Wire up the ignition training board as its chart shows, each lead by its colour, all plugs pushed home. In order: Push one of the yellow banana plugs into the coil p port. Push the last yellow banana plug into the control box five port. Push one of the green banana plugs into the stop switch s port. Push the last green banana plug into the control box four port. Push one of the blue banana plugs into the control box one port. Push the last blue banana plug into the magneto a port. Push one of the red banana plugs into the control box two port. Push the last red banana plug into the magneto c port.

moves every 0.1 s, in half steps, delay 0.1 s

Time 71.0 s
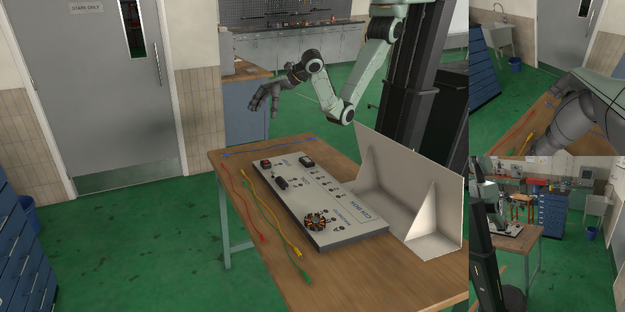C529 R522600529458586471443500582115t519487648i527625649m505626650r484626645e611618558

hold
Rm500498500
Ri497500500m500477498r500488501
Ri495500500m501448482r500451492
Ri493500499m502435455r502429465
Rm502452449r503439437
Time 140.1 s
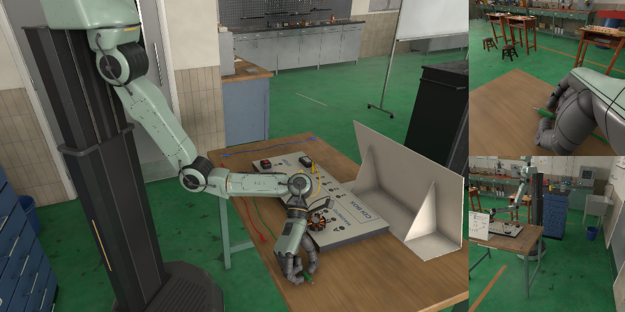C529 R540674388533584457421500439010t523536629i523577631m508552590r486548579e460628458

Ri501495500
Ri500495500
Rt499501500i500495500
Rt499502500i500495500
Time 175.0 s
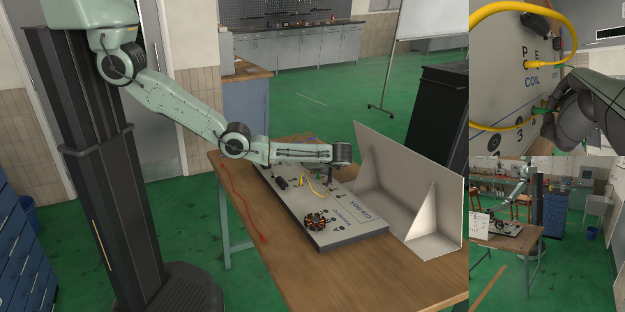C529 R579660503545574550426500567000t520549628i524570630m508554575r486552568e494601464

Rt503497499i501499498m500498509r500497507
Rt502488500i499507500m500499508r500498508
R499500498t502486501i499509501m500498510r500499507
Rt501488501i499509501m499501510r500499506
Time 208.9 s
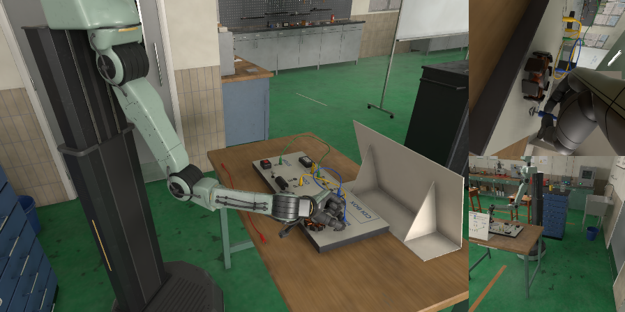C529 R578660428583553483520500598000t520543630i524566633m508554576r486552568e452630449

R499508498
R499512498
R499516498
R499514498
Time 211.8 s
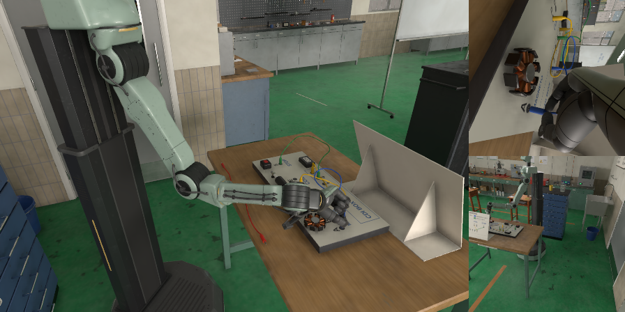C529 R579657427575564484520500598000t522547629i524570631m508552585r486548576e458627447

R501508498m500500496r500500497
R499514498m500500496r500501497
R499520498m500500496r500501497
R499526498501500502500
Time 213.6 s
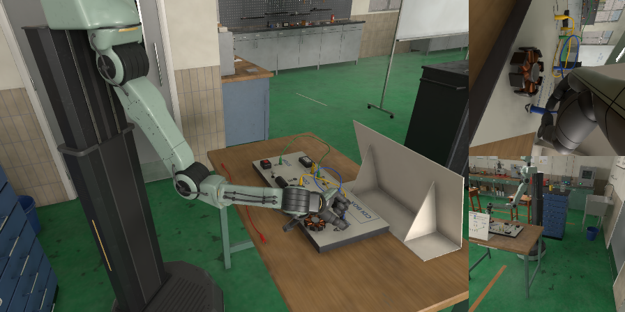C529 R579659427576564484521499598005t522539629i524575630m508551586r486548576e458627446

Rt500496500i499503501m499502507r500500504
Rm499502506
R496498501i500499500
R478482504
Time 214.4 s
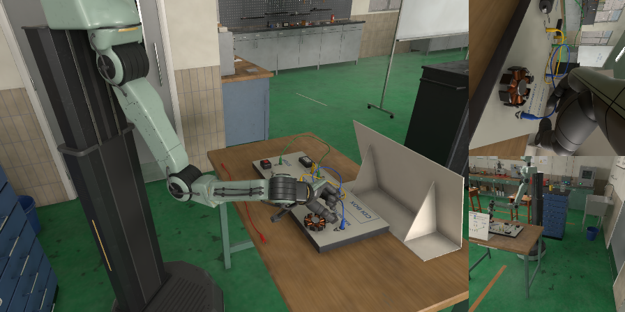C529 R567647429575564483523499597011t522535629i523578631m507553592r486548580e449632450

R482410503512540505500
R510404497520548505500
R525402493526552503500m500500499
R531404487529550500500
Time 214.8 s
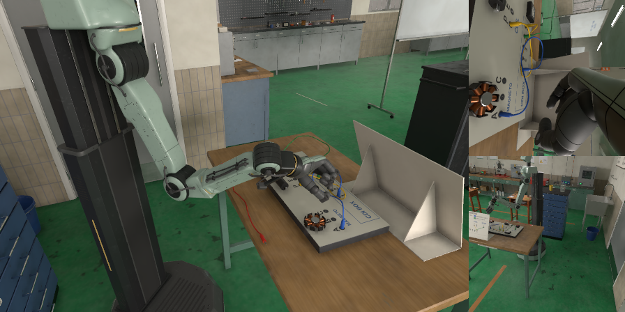C529 R566627428564570468555487583011t522535629i523578631m508552590r486548580e450632452

R533406486532548495500
R529408485533546492500
R523410485535546490500
R510414485536544487500
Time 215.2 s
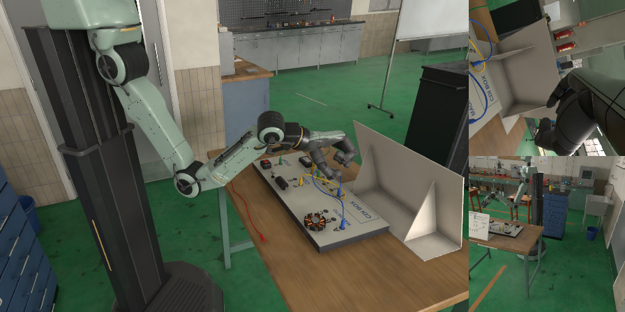C529 R572606424555576465579467551011t522535629i523578631m508552590r486548580e460627451

R495418485535542483500
R471434486534542482500
R445454489536542481500
R429480494537540483500
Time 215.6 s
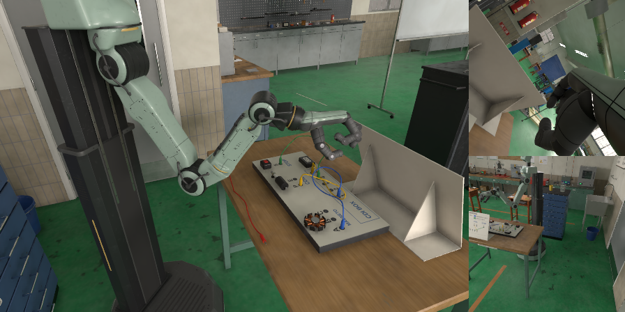C529 R566592421554578470584447512011t522535629i523578631m508552590r486548580e459628452

R424504497540538486500
R427524499543538489500
R432538501542538494500
R435548505543538496500
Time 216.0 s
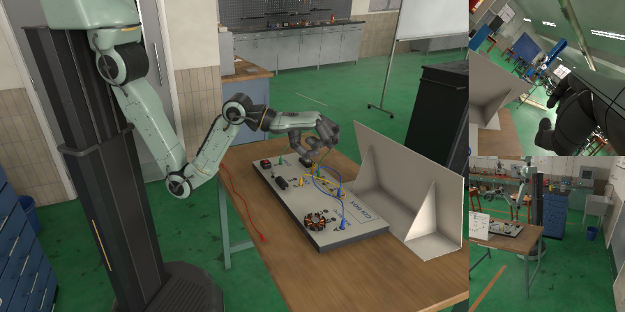C529 R550595422554582480576442469011t522535629i523578631m508552590r486548580e446634458

R439554505545538497500
R443558506543538498500
R446562508541538498500
R449564511542540500500
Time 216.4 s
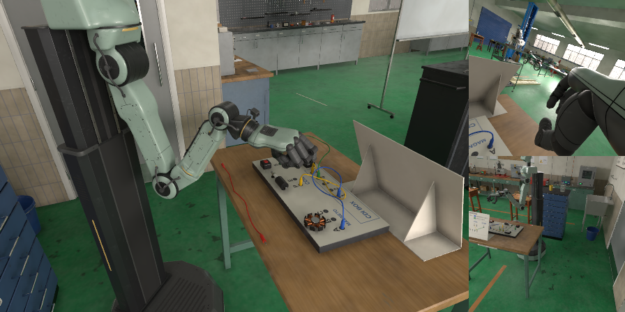C529 R537607423554584492559456432011t522535629i523578631m508552590r486548580e432638464

R451566510542542500500
R451570512540542501500
R451572512536544502500
R451574512534546501500
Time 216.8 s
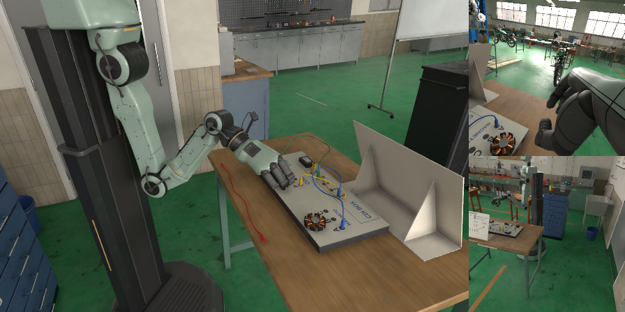C529 R526622426554584500531481407011t522535629i523578631m508552590r486548580e421640469

R452574514532548501500
R453576516528552502500
R453578518521554502500
R453582518515554502500
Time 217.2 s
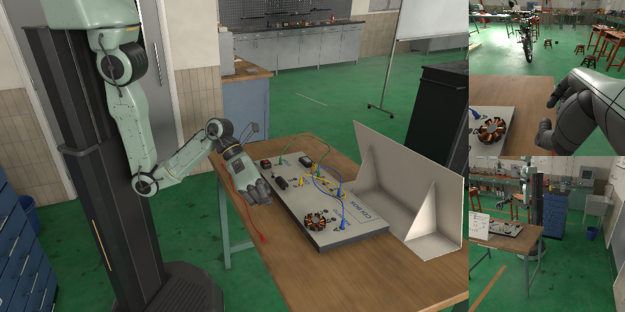C529 R516638429555584496491501400011t522535629i523578631m508552590r486548580e412640471

R453584518511556503500
R458584519503556503500
R464584519495552504500
R477576513493540504500
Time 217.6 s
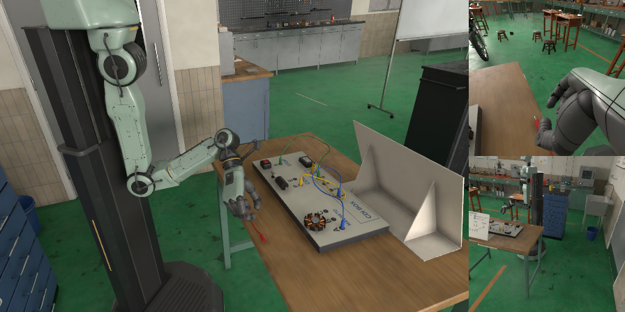C529 R506656432549584476451504413011t522535629i523578631m508552590r486548580e409640471

R490564507495524506500
R497540503497510505500
R498516501
hold
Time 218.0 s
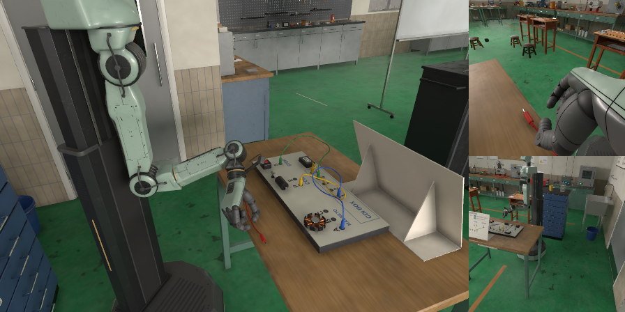C529 R504665432544583467441500419011t522535629i523578631m508552590r486548580e411640470

R498500501
R500500500t500499500i500501500
R512510490502498499500t500498500i500502500
R529522479500494500500
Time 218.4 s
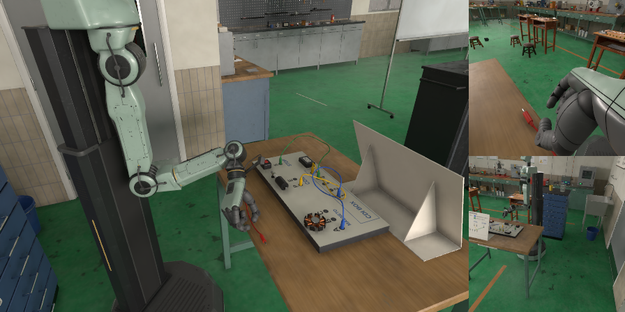C529 R505666432545584468442500419012t522534629i523578631m508552590r486548580e411640471

R534526475500494500500
R529524477500496500500
R520522484500496500500
R512522492
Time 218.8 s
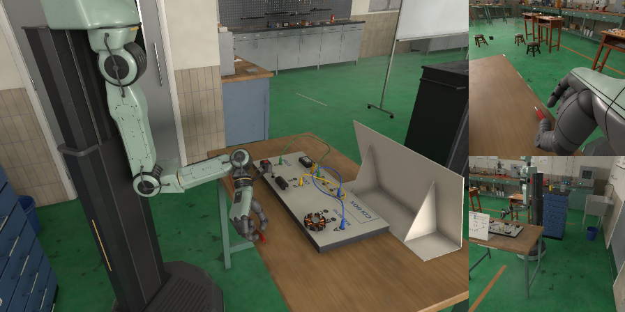C529 R512672427545584470445500417013t522533629i523580631m508552590r486548580e415640471

R505518496
R502516499
R500510500
R500504500
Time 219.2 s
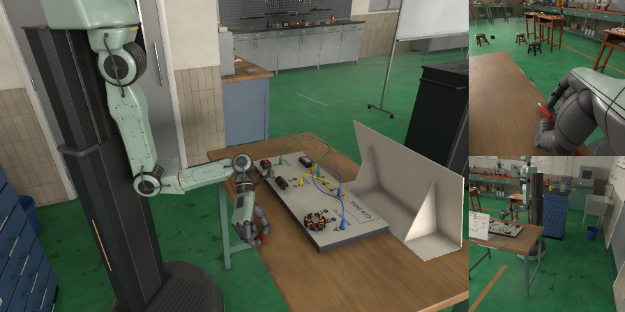C529 R513675426546584470445500416013t522534628i523579630m508552590r486548580e415640471

Rt500502500i500498500
Rt500504500i500495500
hold
R500504500i500495500
Rt499502500i500495500
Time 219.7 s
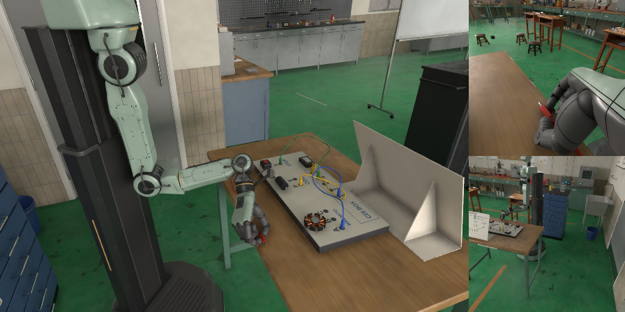C529 R513675426546584470445500416008t523537628i524575630m508552590r486548580e415640471

hold
Rt499502500i500495500
Rt499503500i500495500
R500502500
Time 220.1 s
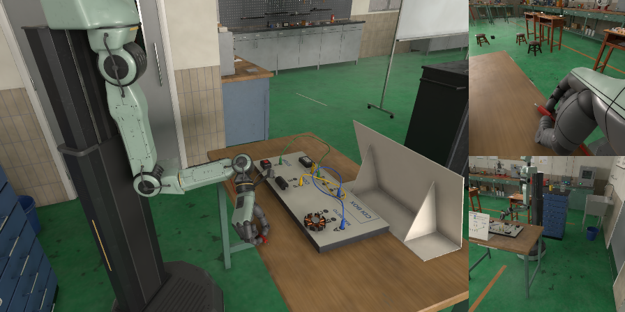C529 R513675426546584470445500416003t523538628i524570630m508552590r486548580e415640471

R499494498t499499500i500499500
R499486498t500506497i501494496m500500498r500501498
R500476500t501512494i502489493m500499496r500500496
R500468500t502514494i503487493
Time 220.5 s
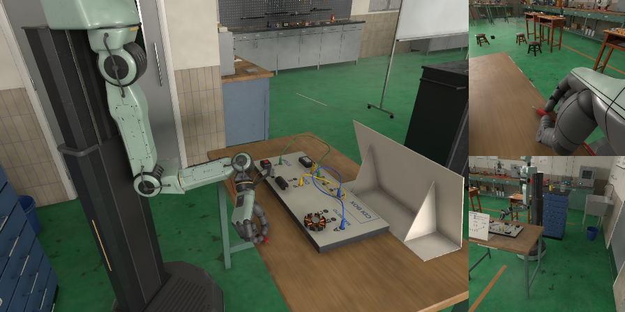C529 R513672426546584470445500416000t523544626i525564627m508552588r486549578e415640471

R500460500t500497503i499504503m500500499r501500500
R500512500t500497504i499503505m500501503r500500503 B500500500
Rt499501503i498501504
hold
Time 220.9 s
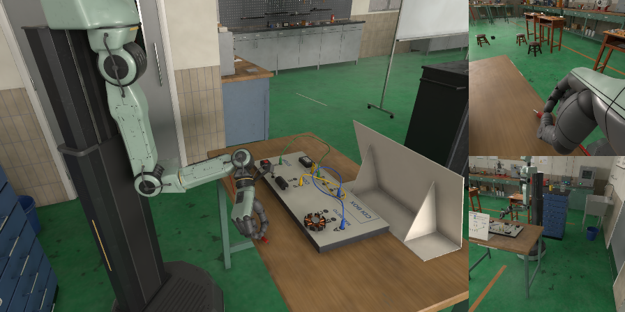C529 R513671426545584470445500416000t523544628i525564631m508552589r487548579e416640471

Rt500505500
Rt500501499
R500490500i500499499
R500466500t500495500i499505500
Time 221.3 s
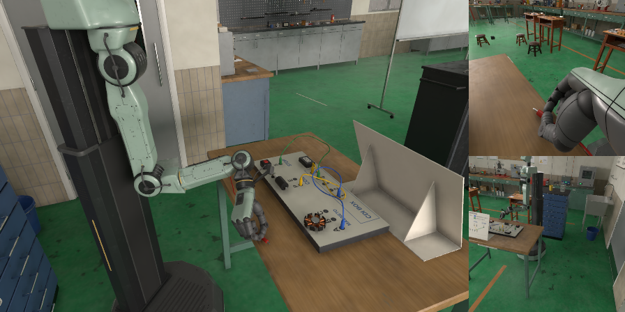C529 R512670426546584470445500416000t522546628i525563631m508553589r486548580e416640471

R491442505t500489501i498513500
R475426516t500487502i498516500
R464444525
R458492527t500496500
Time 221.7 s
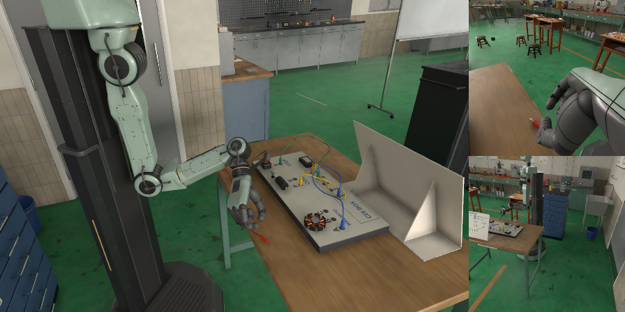C529 R508657429546584470445500416012t522534630i523578631m508553589r486548580e414640471

R464532521t500499499
R483546511
R497540503
R500520500
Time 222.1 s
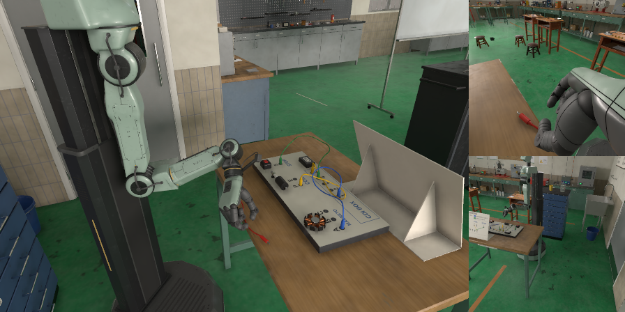C529 R503665432546584470445500416013t522534629i523580631m508553589r486548580e408640470

hold
R498500501
hold
R510506493t500501500i500499500
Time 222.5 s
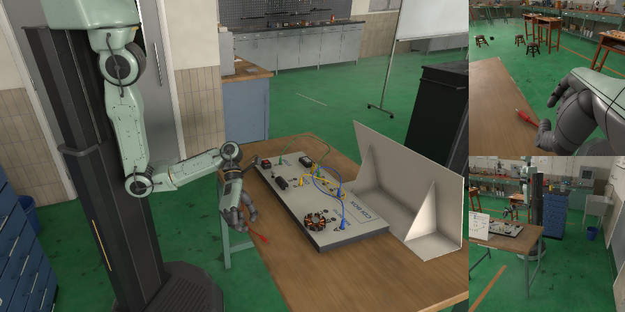C529 R503665432546584470445500416013t522534629i523580631m508553589r486548580e407640470

R531516478500496500500t500503499i500497499m500500499r500500499
R542522471500494500500t500501500i500499500m500500501r501500500
R538522472500496500500t500503499i500497499m500500499r500500499
R529520479t500499500i500500501m500500501r500500501
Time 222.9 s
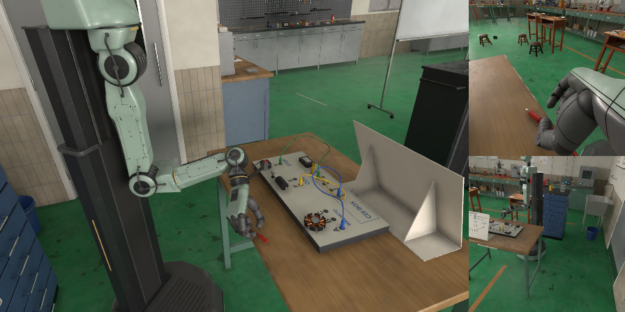C529 R511670427546584472448500415011t522535628i523578630m508553589r487548579e413640471

R519520486500498500500t500500499i500498500
R510520493t500499500i500501500
R503518497t500500501
R500512500t500500501i500501500
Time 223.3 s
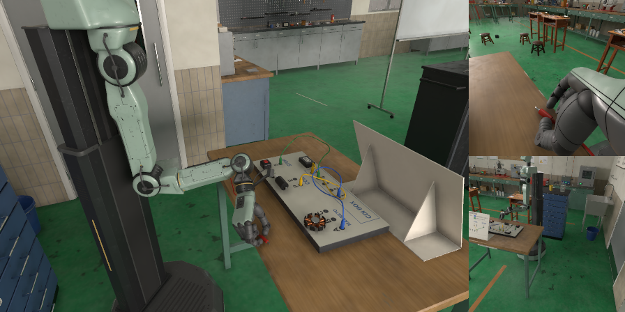C529 R513674425546584472448500414010t522535628i523577630m508553590r487548580e414640471

R500506500
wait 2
Rt500502500i500497500
R500504500t500504500i501495500
hold
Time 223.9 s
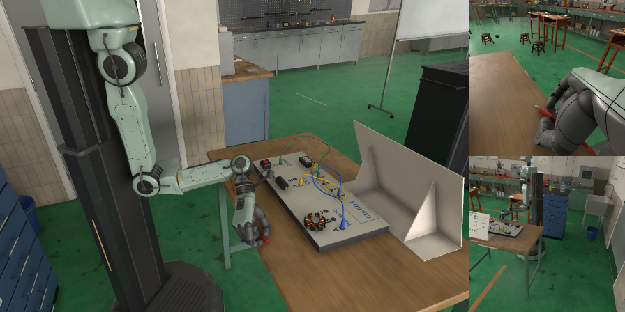C529 R513675425547584472448500414009t523536628i523577630m508553590r487548580e414640471

Ri500495500
Ri500495500
hold
R500500500t499502500i500495500
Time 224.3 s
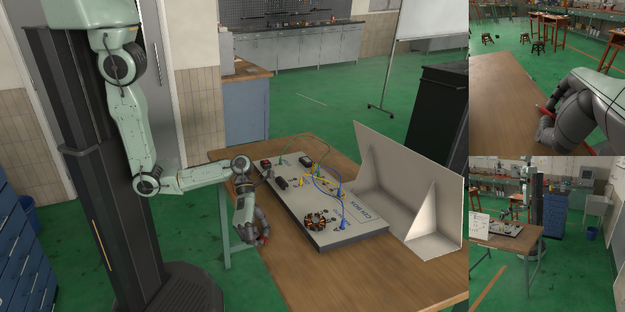C529 R514675425547584472448500414003t523539628i524571630m508553590r487548580e414640471

R500492500t499501499i500498499
R500482500t500508496i501492495m500500497r500500497
R500474500t501511494i502490493m500499496r500500496
R500466500t501512495i502489494
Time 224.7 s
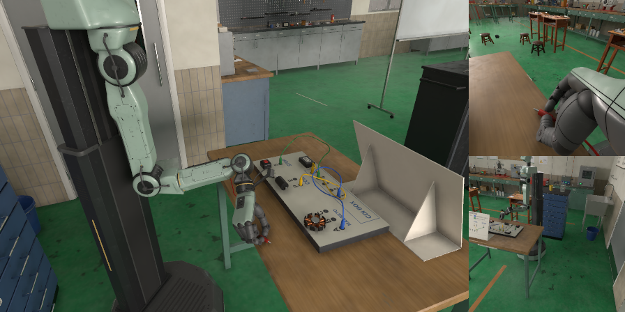C529 R514672425546584472448500414000t522541628i525567629m508553588r487548579e415640471

R500460500t501508497i501493497m500500496r500500496
R500466500i501494498m500500496
R500484500m500500496r500500497
R500496500m500500496r500501497
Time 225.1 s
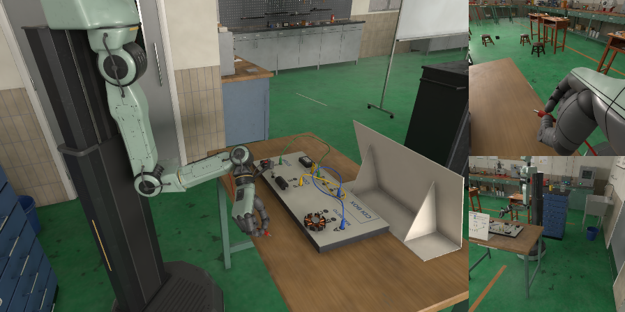C529 R513665425546584472448500414000t521541629i525566629m508552583r487548574e416640471

Rt502510496i501493498m500500496r500501497
hold
R500490500500494500500t502510495m500500497r500501497
R499466498502484499500
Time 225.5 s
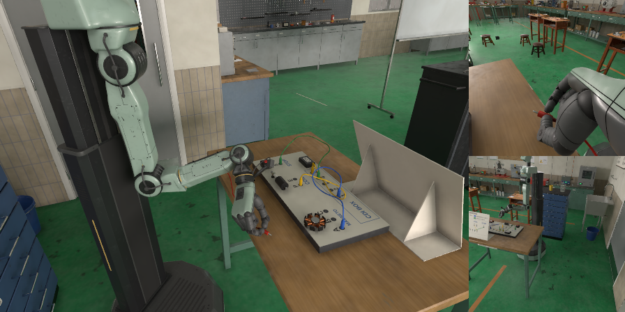C529 R513664425547584472449500414000t522541629i525567631m508552579r487549571e416640471

R502450499502470499500m500501498r500501497
R505450503501458502500
R513454509497454503500t502511494i502490494m500502499r500501499
R520462517493452504500t502513493i502488493m500501499
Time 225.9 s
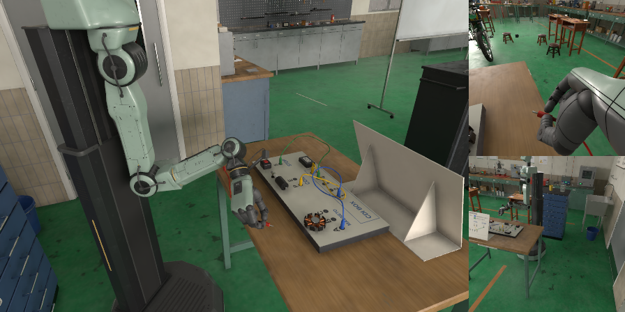C529 R515654426551585486473501404000t522542629i525567631m508553577r487551568e410640471

R526472524492452507500t503515492i503487492
R529476527490452507500t503517491i503485490
R529478529487452506500t503515492i503487492
R530480531485452505500t501511495i500489494r500501500
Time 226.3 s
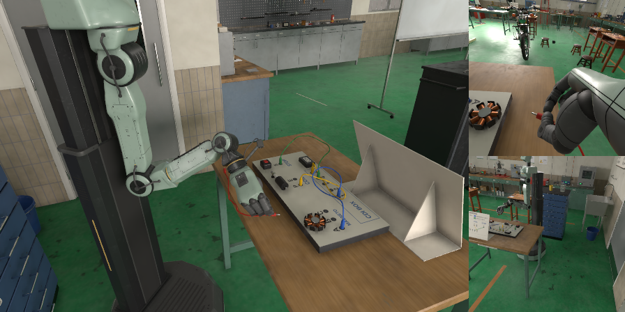C529 R520648432549587499510493401000t523548625i528561627m508554576r487551568e409640471

R500500500500500500500t501513494i500488493
Ri499488494
Rt503514493i501487492
Rt503514493i502486492
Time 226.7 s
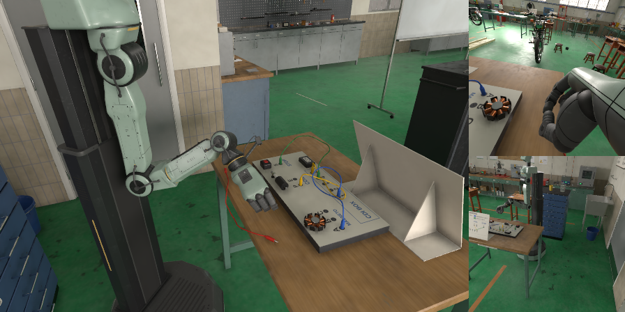C529 R521647433548588500515491402000t521549626i526561629m508554576r486552568e409640471

hold
Rt504515492
R496504499501510498500t503512494i502489493m500500501r500499501
R491512498503524497500t502501499i500501498m500499506r500498505
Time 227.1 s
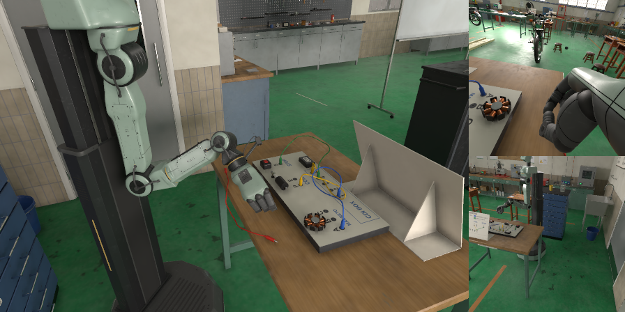C529 R521647433549587499514492401000t521549627i526561629m508554576r486552568e409640471

R489516499503530497500t501490502i498513501m500499507r500498508
R489518499503534495500t501486503i498517501m500498510r500497511
R491518498503534495500i498514502m500498506
R491518498503534497500t500494501m499500506
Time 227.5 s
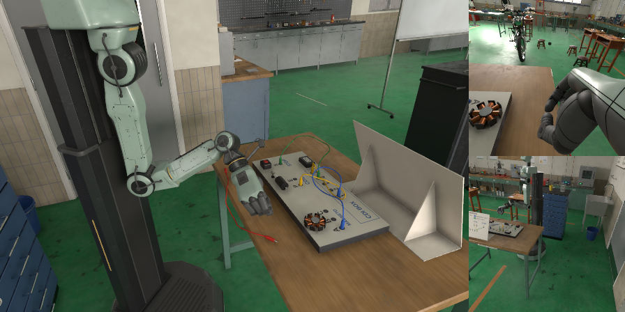C529 R519651432550586489489494401005t522539629i524574630m508552585r487549577e411640471

R491518498505534496500r500500501
R491516498505532496500t500500499
R491518498503532497500
R491520498503532497500m500500501
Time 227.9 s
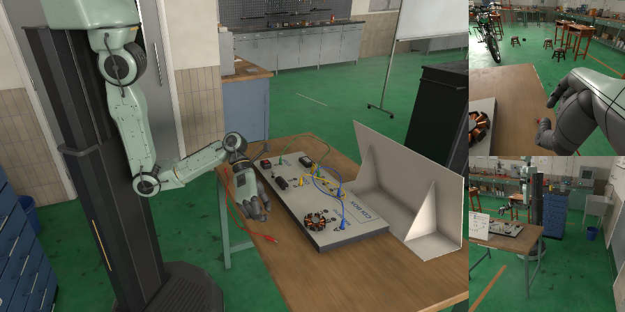C529 R517655431549584479464498407010t522535629i523578631m508552589r487548580e416640471

R493526498503524497500
R496534499
R498528499
hold
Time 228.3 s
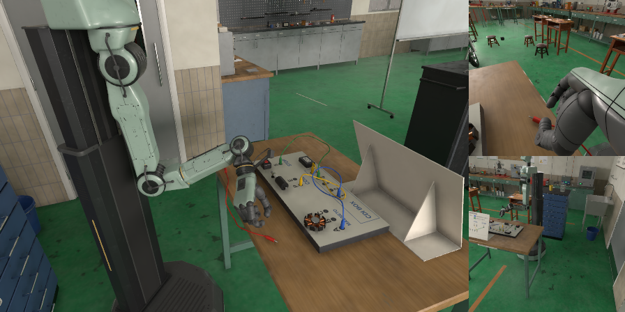C529 R515661431548584473451500413011t522535628i523578631m508552590r487548580e417640471

hold
R500500500
hold
R504514493500504500500
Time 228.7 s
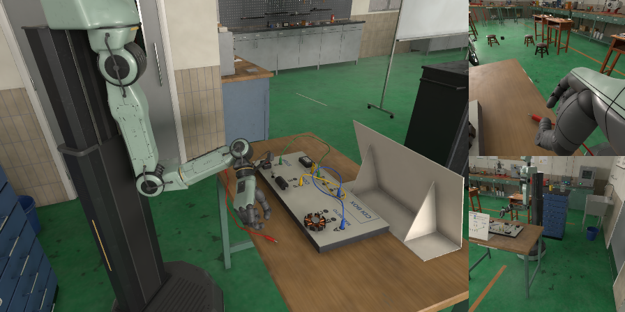C529 R515662431548584474452500412011t522535628i523578631m508552590r487548580e417640471

R511532482500508500500
R514540477500510500500
R513538480500510500500
R508532485500506500500
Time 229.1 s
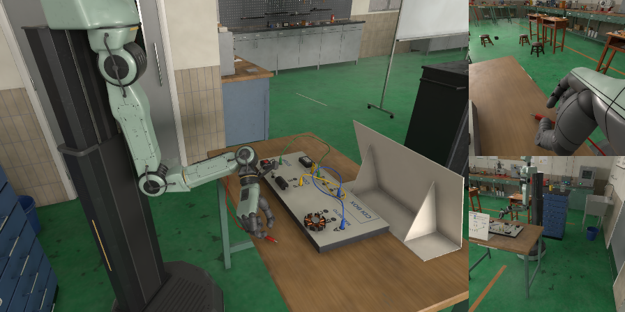C529 R518670426546584470446500416011t522535628i523578631m508552590r487548580e421640471

R503526491
R501520496
R500516500
R500512500
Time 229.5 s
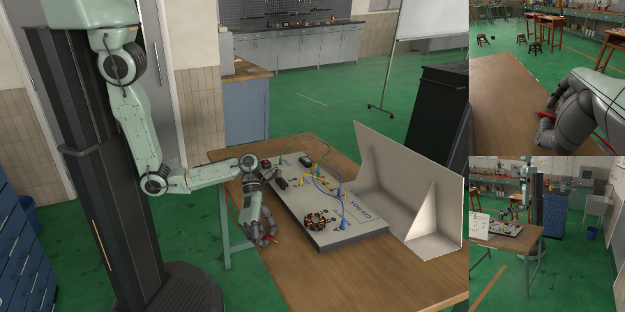C529 R518674425545584470445500417011t522535628i523578631m508552590r487548580e421640471

hold
Ri500499500
hold
hold
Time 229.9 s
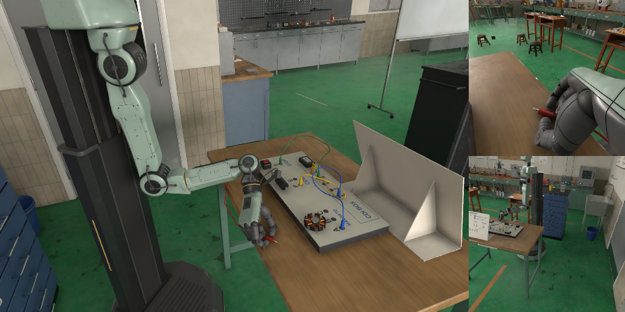C529 R518675425546584470445500416010t523535628i524578631m508552590r487548580e421640471

Rt499500501
hold
hold
Rt499499501i499500500
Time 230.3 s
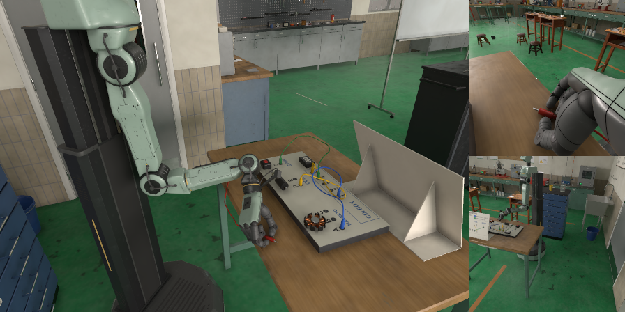C529 R518675425546584470445500416010t523536628i524577631m508552590r487548580e421640471

Rt499503501i500496500
R500506500t500504500i501495500
hold
Ri500495500
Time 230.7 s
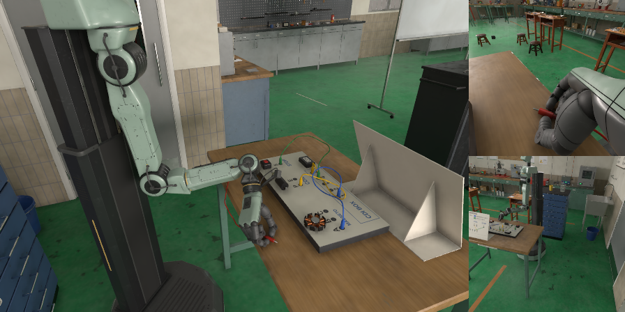C529 R518675425546584470445500416005t523538628i524573631m508552590r487548580e421640471

Rt499502500i500495500
Ri500495500
R500500500t499502500i501495500
R500492500t499503500i501495500
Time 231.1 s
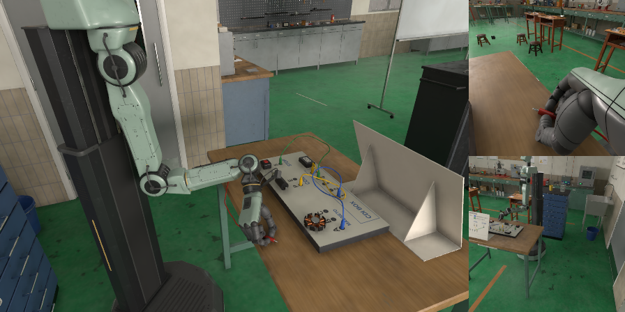C529 R518675425545584470445500416001t523540628i524568631m508552590r487548580e421640471

R500482500t499500500i500499500
R500474500t501508497i501493496m500500498r500500498
R500466500t502514493i503487492m500500496r500500496
R500460500t503519490i504483489
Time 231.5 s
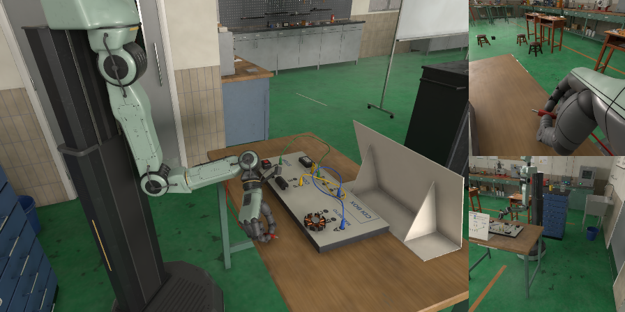C529 R518669425545584470445500416000t522542628i527566630m508552588r487548578e422640471

R502466499m500500496r500500496
Rt503518491i498484491m500500496r500500497
R500496500t503515493i502485492r500500497
Rt502510495i502489494m500500496r500501497
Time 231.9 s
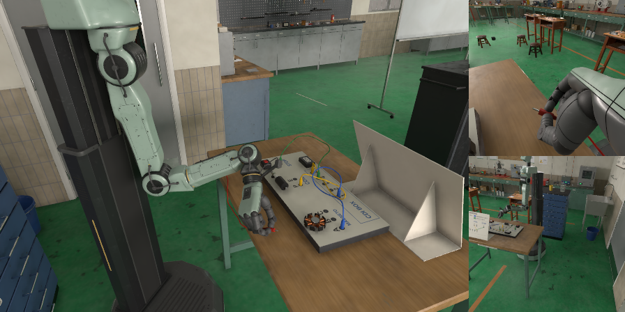C529 R518665425545584470445500416000t522543628i525566631m508552583r487548574e423640471

R500500500t502508496i502492495m500500496r500501497
Rr500501497
R499486498502494499500t501508496m500500497r500501497
R499462498504482499500m501501497r500501497
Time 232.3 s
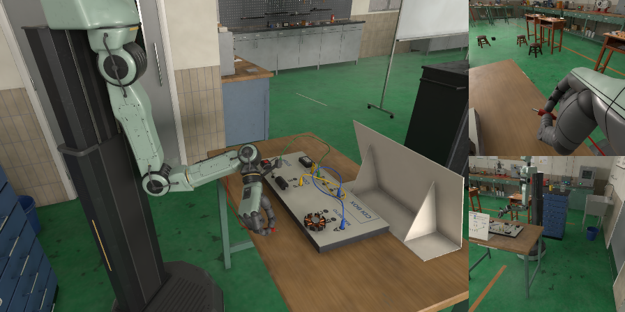C529 R518664425546584471447500415000t522542628i525566631m508552579r487550570e422640471

R501446502502470499500
R502442506500458500500m500501498r500502499
R508446512498452499500t501509496i501491495m500501499
R513452521494450500500t501511495i501489493
